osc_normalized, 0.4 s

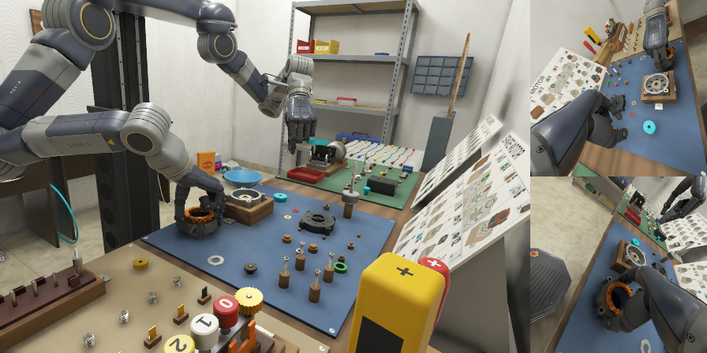R 341 -145 29, 0 0 -100, 18 98 0, 70, tips 15 6 125, 24 91 126, 6 92 125, -10 40 63, -21 39 57. L 411 140 153, 0 0 -100, -57 82 0, 9, tips 15 -30 125, 15 -64 125, 6 -44 74, -10 -40 66, -22 -40 59. Base. Camera 764 -585 332, -49 82 -32, 85 53 6

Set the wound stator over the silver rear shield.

[0.001, 0.004, 0.048, 0.000, 0.000, 0.000, -0.15, 0.000, 0.009, -0.006, 0.001, -0.009, -0.005, 0.001, -0.012, -0.001, 0.001, -0.001, -0.028, -0.003, 0.002, -0.015, 0.000, 0.000, 0.000, 0.000, 0.000, 0.000, 0.82, 0.000, 0.000, 0.000, 0.000, 0.000, 0.000, 0.000, 0.000, 0.000, 0.000, 0.000, 0.000, 0.000, 0.000, 0.000, 0.000, 0.000, 0.000]
